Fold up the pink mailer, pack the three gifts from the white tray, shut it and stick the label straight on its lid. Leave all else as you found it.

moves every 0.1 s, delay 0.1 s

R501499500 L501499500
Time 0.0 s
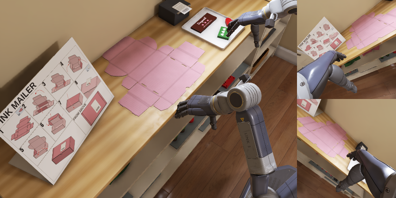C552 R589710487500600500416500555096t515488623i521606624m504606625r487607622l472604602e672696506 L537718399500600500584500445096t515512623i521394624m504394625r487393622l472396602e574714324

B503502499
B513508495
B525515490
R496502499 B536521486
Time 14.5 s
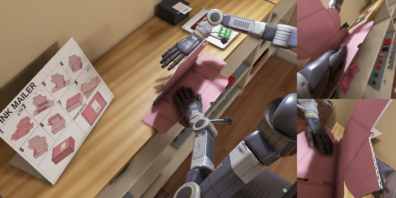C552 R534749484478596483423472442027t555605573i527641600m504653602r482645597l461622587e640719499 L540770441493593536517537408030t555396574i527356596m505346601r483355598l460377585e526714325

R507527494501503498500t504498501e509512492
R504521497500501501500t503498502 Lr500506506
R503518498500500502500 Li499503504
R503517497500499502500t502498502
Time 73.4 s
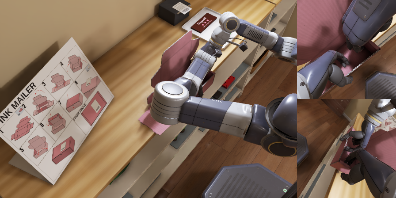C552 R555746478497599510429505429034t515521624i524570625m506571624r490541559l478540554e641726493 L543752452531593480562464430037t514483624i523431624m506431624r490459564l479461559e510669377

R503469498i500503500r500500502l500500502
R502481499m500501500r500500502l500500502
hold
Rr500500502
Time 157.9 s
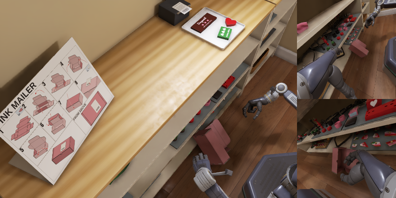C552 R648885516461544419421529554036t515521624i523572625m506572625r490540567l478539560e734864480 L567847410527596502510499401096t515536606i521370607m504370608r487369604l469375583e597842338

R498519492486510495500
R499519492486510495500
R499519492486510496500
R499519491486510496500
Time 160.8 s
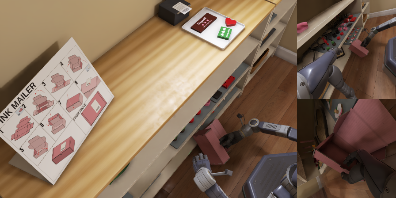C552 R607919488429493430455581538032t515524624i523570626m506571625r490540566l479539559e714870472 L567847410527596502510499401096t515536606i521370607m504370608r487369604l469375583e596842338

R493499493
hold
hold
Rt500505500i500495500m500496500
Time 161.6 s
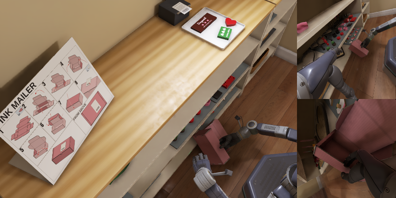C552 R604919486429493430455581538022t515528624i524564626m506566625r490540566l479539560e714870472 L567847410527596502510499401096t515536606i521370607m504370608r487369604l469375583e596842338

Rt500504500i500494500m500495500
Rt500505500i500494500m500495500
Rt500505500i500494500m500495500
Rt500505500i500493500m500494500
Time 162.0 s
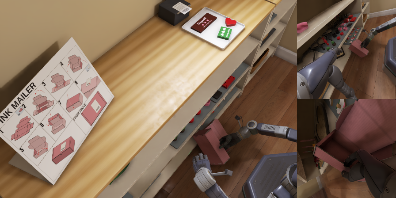C552 R604919486429493430455581538009t515534625i524557626m506560626r490540566l479539560e714870472 L567847410527596502510499401096t515536606i521370607m504370608r487369604l469375583e596842338

Rt500505500m500494500
Rt500501500i500496499m500494500
Rt501506498i499494498m500498499
Rt502518493i497490496m499494496r500500498l500500498
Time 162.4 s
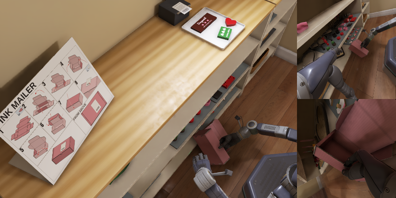C552 R605919486429493430455581538001t515536625i524552626m506553626r490540566l479539560e714870472 L567847410527596502510499401096t515536606i521370607m504370608r487369604l469375583e596842338

Rt503528487i496485493m499490493r500500497l501500497
Rt504530485i495484492m499489493r500500497
Rt504530486i494483493m499489494r500500497l501501497
Ri492486494r500500497
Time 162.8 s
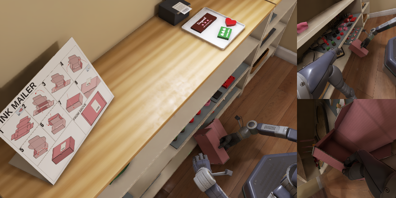C552 R605919486429494430455581538000t515539624i527549625m506552624r490540563l479539557e714870472 L567847410527596502510499401096t515536606i521370607m504370608r487369604l469375583e596842338

Rm500488493r500500497l500500498
Rr500500497l500500498
hold
Rt506530485m496489494r500501498l500501498
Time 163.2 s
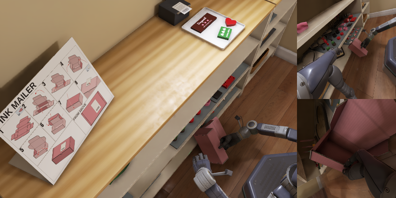C552 R604919486429493430455581538000t514538624i523549625m509552624r490540559l479540554e714870472 L567847410527596502510499401096t515536606i521370607m504370608r487369604l469375583e596842338

hold
hold
Rr499501499l500501499
hold
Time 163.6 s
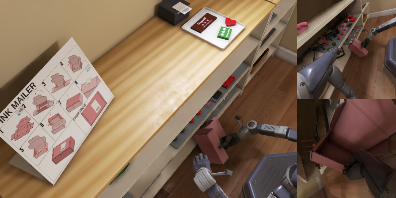C552 R604919486429493430455581538000t512538624i523548625m502552624r490541557l478541552e714870472 L567847410527596502510499401096t515536606i521370607m504370608r487369604l469375583e596842338

hold
R501500501r500501499
hold
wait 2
R503495498
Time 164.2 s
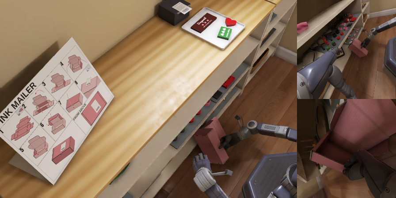C552 R605919486429493430455581538000t512538624i523548625m502551624r490542556l478542551e714870472 L567847409527596502510499401096t515536606i521370607m504370608r487369604l469375583e596842338

R506489495
R509483492
R512478490
R514473488500499501500
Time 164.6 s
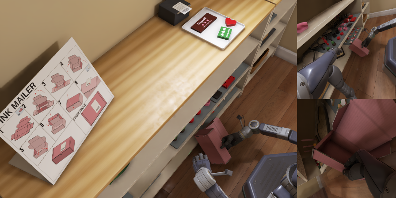C552 R608914483429494430455581538000t513538624i523549625m502551624r490542556l478542551e715872460 L567847410527596502510499401096t515536606i521370607m504370608r487369604l469375583e596842338

R515471488t506531485i496485493r500501499
R515468489e479495451
R515465490
R515461493500500500500i495482491
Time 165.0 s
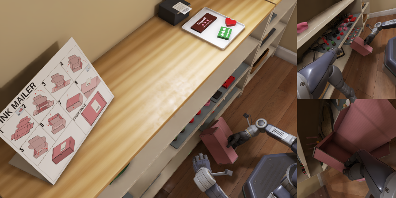C552 R614901479429493430455581538000t513539624i523550626m502551624r490543556l478542551e707870439 L567847409527596502510499401096t515536606i521370607m504370608r487369604l469375583e596842338

R515458495
R514456497
R513456498
R513456498
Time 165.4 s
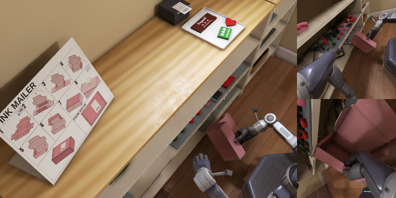C552 R620883477429494430456581538000t514538624i524550625m502551624r490543556l478542551e705868433 L567847409527596502510499401096t515536606i521370607m504370608r487369604l469375583e596842338

R512459498e498500500
R508475499
R503492500
hold
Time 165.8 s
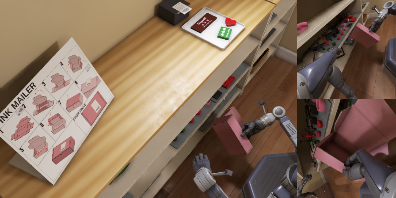C552 R624869476429494430456581538000t514538624i524550625m502551624r490543556l478542551e704868432 L567847409527596502510499401096t515536606i521370607m504370608r487369604l469375583e596842338

Rt504530486i494481491m503489494
R500499500
R500498500 L501498500
R500495500e500496501 L501495500e500495500
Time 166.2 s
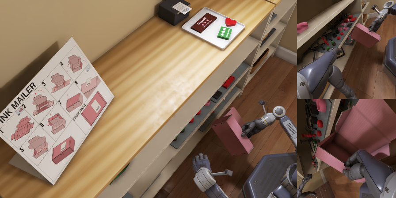C552 R624869476429494430455581538000t513538624i523550626m502551624r490543556l478542551e704868433 L567847409527596502510499401096t515536606i521370607m504370608r487369604l469375583e596842338

R501491500e500491500 L501491501e500491500
R501488500e499488500 L501488500e500488500
R500486500e499485500 L501485500e500486500
R500483500e500482500 L500482500e500483500
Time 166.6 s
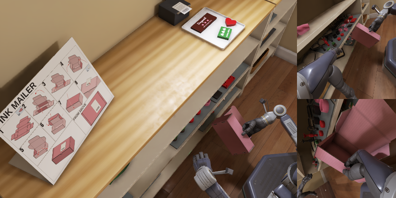C552 R624865476429494429455581538000t513538624i522550626m502551624r490543556l478542551e704863433 L567843410527596502510499401096t515536606i521370607m504370608r487369604l469375583e596837338

R501480500e500480501 L500480500e500480500
R501477500e501480502 L501477500e499479500
R500474500e501481503 L501474500e497477500
R500476500t504531485m503488493e501481502 L501475500e498478501
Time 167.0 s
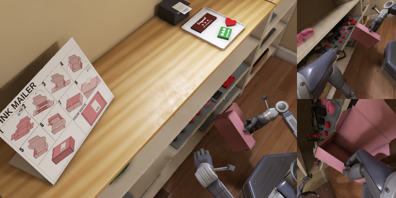C552 R624855476429494429455581537000t513538624i522550626m502551624r490543556l478542551e705855433 L567833410527596502510499401096t515536606i521370607m504370608r487369604l469375583e596828338

R501479500e500480501 L500479500e500480501
R501479500t503530485m502490495e500480500 L500480500e500480500
R501479500m499496498e500480501 L501479500e500480500
R501480500m498497499e500480501 L501479500e500480500
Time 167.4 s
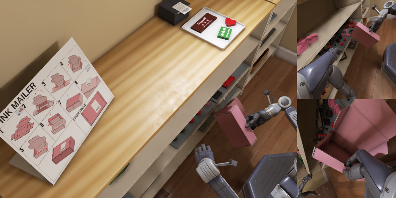C552 R624846476429494430455581538000t513539624i522550625m508551624r490543556l478542551e705846433 L567824410527596502510499401096t515536606i521370607m504370608r487369604l469375583e595819338

R501481500e499480500 L501480500e501481500
R500480500t505529487m498491496e499480500 L501480500e500480500
R500480500t507528487i496483491m498488494e500480500 L501480500e500481500
R501479500e500480501 L501479500e500480500
